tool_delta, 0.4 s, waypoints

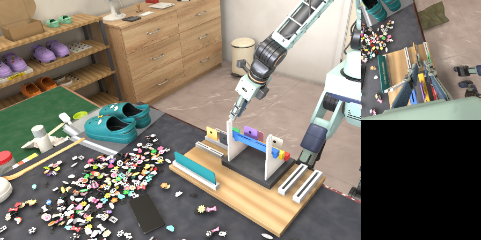R 134 589 925, -32 89 32, 71 0 70, 20. Base. Camera 771, -6 54 84, 99 11 0

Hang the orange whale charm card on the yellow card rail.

R533490587500513500500 B501499500
